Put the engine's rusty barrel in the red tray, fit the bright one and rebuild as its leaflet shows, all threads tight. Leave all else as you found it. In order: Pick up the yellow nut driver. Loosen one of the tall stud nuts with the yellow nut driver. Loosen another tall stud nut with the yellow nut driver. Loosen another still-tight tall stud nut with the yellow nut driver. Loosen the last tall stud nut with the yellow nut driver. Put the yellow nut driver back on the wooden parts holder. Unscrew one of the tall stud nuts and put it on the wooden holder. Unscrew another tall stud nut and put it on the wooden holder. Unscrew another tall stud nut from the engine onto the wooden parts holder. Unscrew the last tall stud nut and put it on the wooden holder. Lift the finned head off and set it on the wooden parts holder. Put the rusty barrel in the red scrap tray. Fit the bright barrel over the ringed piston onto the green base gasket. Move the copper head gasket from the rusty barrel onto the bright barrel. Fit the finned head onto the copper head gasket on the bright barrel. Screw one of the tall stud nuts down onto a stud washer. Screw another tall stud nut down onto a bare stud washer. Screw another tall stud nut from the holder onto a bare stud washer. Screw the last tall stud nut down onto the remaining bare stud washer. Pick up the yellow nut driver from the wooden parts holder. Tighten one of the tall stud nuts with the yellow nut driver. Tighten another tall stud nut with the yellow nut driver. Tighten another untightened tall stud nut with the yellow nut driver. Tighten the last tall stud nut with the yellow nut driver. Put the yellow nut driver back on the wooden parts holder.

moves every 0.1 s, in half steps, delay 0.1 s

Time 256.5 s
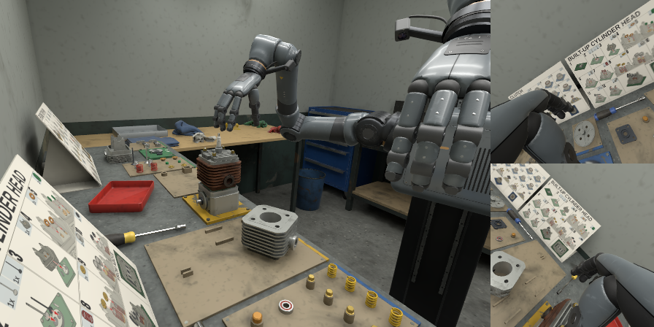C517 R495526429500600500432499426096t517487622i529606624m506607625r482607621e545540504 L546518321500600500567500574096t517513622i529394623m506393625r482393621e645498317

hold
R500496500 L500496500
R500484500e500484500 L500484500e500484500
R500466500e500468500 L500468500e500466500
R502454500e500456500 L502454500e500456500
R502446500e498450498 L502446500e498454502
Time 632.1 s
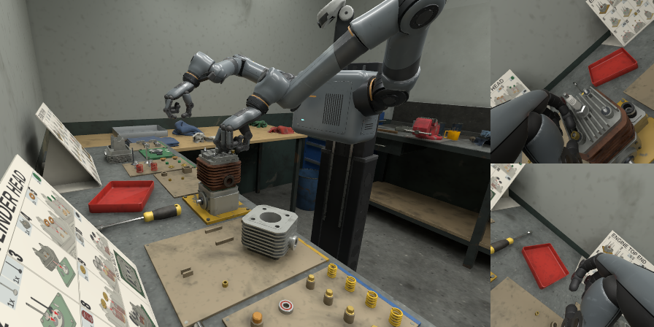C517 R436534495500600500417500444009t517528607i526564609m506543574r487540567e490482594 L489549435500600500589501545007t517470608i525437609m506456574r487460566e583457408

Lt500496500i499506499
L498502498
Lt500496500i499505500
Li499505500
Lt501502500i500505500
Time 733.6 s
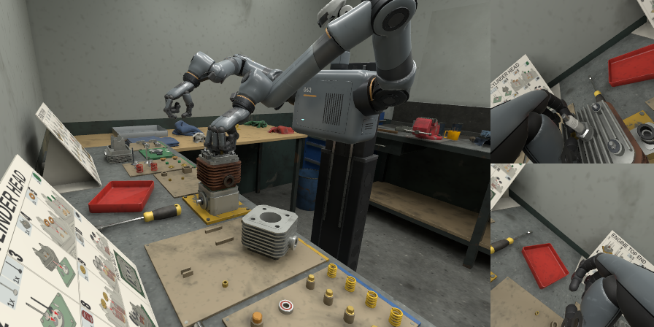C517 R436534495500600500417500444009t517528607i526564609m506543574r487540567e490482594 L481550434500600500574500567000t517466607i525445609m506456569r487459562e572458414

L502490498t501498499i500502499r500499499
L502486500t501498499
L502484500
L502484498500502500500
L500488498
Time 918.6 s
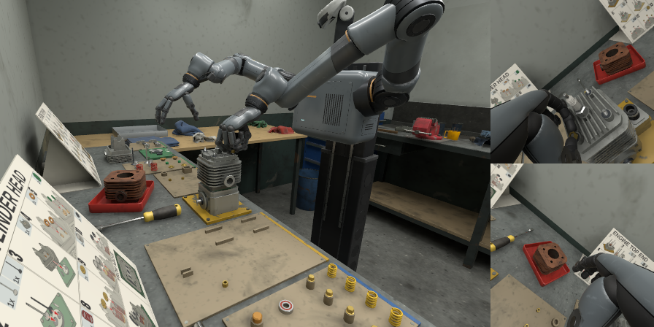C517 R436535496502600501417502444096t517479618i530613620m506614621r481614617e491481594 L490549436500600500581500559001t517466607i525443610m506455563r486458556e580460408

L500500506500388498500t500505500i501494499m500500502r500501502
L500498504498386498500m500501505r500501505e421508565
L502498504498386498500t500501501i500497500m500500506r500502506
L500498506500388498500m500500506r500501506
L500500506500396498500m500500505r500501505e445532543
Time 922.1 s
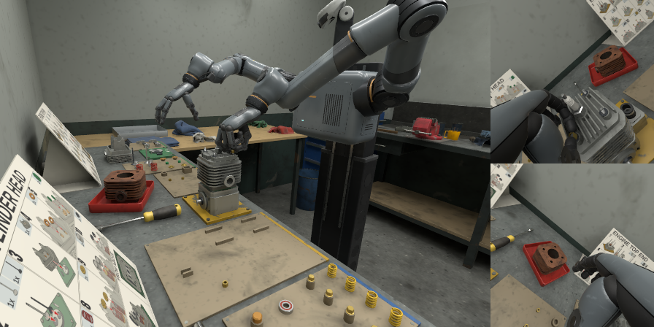C517 R436535496502600501417502444096t517479618i530613620m506614621r481614617e491481594 L489549436500600500585500552000t516465607i525444610m506455563r486458556e580460408

L502500504498390500500t500502500i500498500e421488561
L500500504498388500500t500503500i500497500
L500500504498386498500t500504500i500496500e421510563
L502500504500386498500t500502500m500500501r500500501
L502500504500388498500i500497499m500501505r500501505e436526553
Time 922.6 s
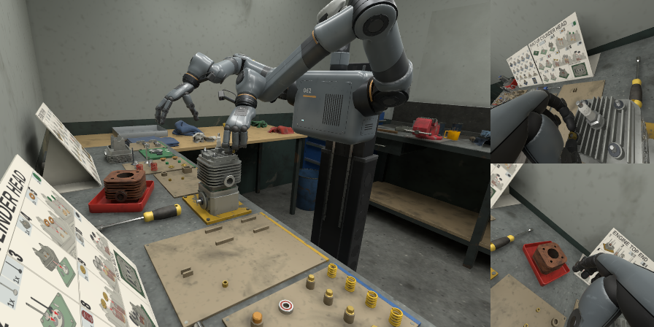C517 R436535496501600501417502444096t517479618i530613620m506614621r481614617e491481594 L490549436500600501500500600006t516469607i525439610m506455563r486458556e560462423

L500500504500394498500t501500500m500502507
L498498504500434498500m500501507r500501505
L500500502500476498500m500500506r500501505
Lm500499504r500501505
hold
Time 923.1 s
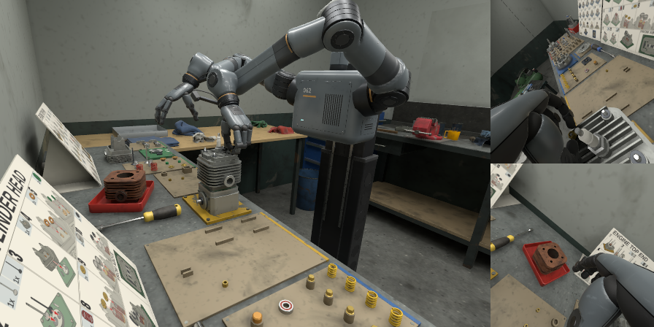C517 R436536496502600501417502444096t517479618i530613620m506614621r481614617e491481594 L490549437500600500443500582006t517470607i525437609m506457572r487459563e553466429

Lt500498500i500502500m500500502r500500502
Lt500496500i499505500m500500501
hold
Lt500497500i499505500
Li499505500
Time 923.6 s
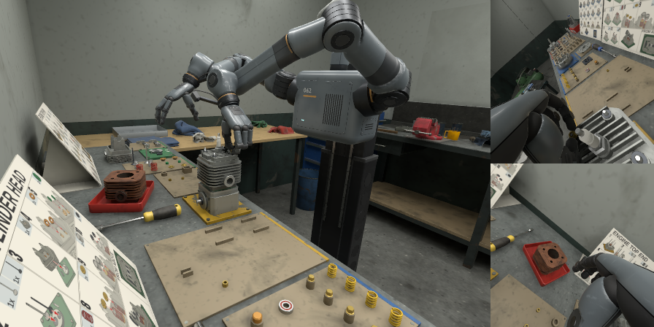C517 R436535496502600501417502444096t517479618i530613620m506614621r481614617e491481594 L490549437500600500443500582001t517466607i525442609m506456575r487460567e553466429

L502500500500502500500t500498500i500499500
Lt501500499i500502498r500500499
L500500500t501496498i500505497m500500497r500500497
L500500500500502500500t501497498
Lm500500497r500500497
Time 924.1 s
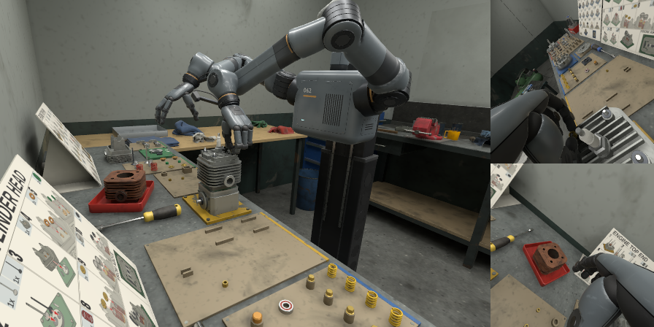C517 R436535496502600501417502444096t517479618i530613620m506614621r481614617e491481594 L490549437500600500444500583000t517466607i525443609m506456573r487460565e553466428

L500498500500512500500m500500497r500500497
L500500498500550500500m500500497r500500497
L500500498500590502500m500500497r500500497e544468470
L502498498500608502500m500500497r500500497
L502498496500612502500t500496499i499506497m500500497
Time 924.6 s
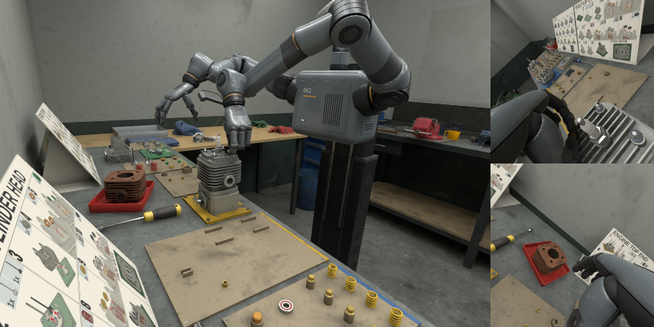C517 R436536496502600501417502444096t517479618i530613620m506614621r481614617e491481594 L490550437500600500477500597000t517465606i525444609m506456569r487459561e558462425

L500500496500612500500t500495499m500500497r500499498e573484442
L500500498500612500500t500494498i499507496m500500497r500499498
L498500498500612502500t501493497i499508496e583506437
L500502498500604502500t501492497i499509495m500499498r500499499
L500500498500566502500
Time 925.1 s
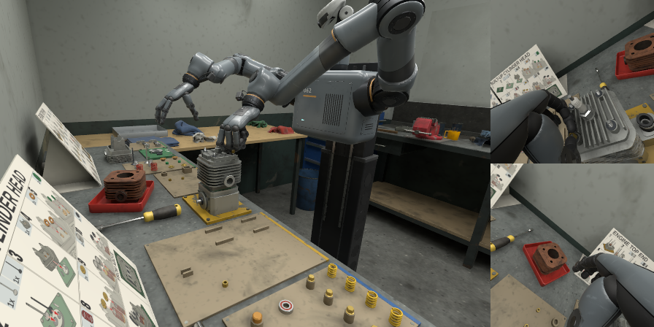C517 R436535496502600501417502444096t517479618i530613620m506614621r481614617e491481594 L489549436501600500574500568000t517465607i525444609m506456564r487459557e577460410

Lt502491497i499510494r500499499
L502502498502502500500
hold
Lt501495498i499508495
Lt501496498i499507496
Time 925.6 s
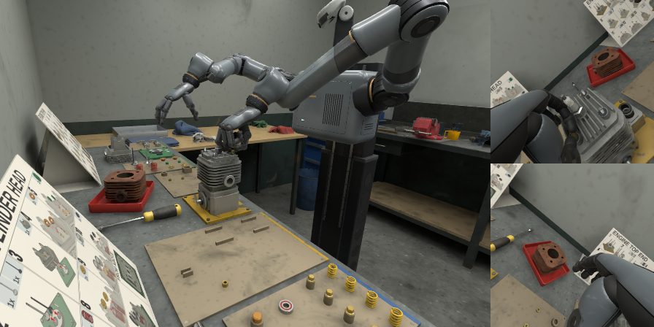C517 R436535497502600501417502444096t517479618i530613620m506614621r481614617e491481594 L489549436500600500590500543000t517464607i525444610m506455563r486457556e584462405

L502502498500496500500t501499500i500502499
L502502498500484500500t500501500i500499500
L502502498500448498500t500501500i500498500e462488527
L502502500500410498500t500502500i500498500
L502500504500390500500t500503500i500498500e421488561
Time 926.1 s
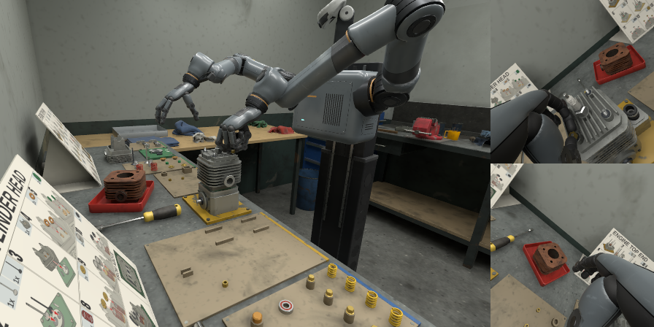C517 R437535496501600501417502444096t517479618i530613620m506614621r481614617e491481594 L490549436501600501575499566000t517465607i525442610m506455563r486457556e576460410

L500500506498386500500t500505500i501495499m500500502r500501502
L500498504498386498500t500505500m500501505r500501505e421508565
L500500504500386498500t500503501m500502507r500503506
L500498504500388498500t500500501m500501507r500502506
L500500506500396498500m500500506r500501505e446532545
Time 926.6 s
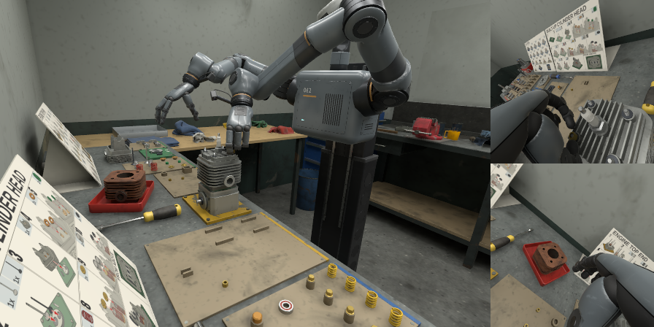C517 R436535496501600501417502444096t517479618i530613620m506614621r481614617e491481594 L490549437500600501479499598008t517471607i525437609m506457569r487460562e557464425

L500500504500434498500i500501500r500500504
Lm500500502
L502498500500496500500m500500501
hold
hold
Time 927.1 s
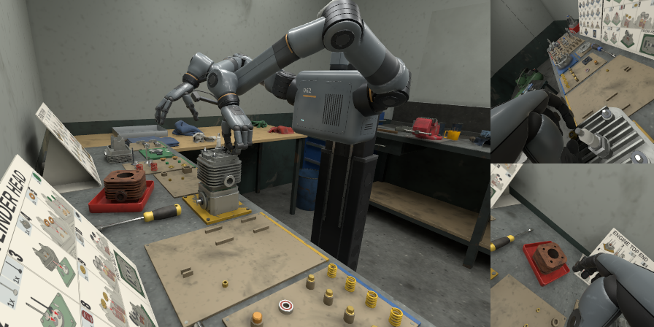C517 R436535496502600501417502444096t517479618i530613620m506614621r481614617e491481594 L490549437500600500443500582006t517470608i525438609m506457574r487460566e553466429

L498500500
hold
L498500502
L498500502
hold
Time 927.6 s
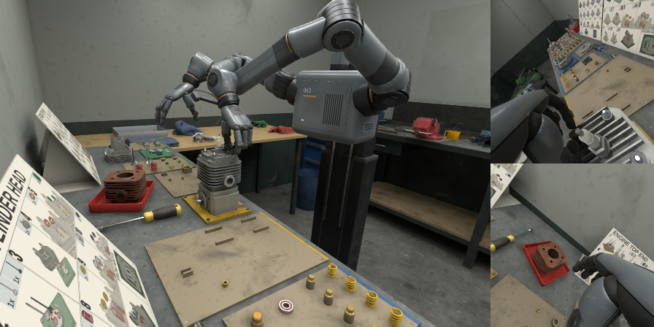C517 R436535496502600501417502444096t517479618i530613620m506614621r481614617e491481594 L490549437500600500443500582006t517470608i525438609m506456574r487460566e553466429

hold
Lt501498500i500502500
L502500498t501496500i500505500
Lt500496500
Lt500496500i500505500
Li500499500
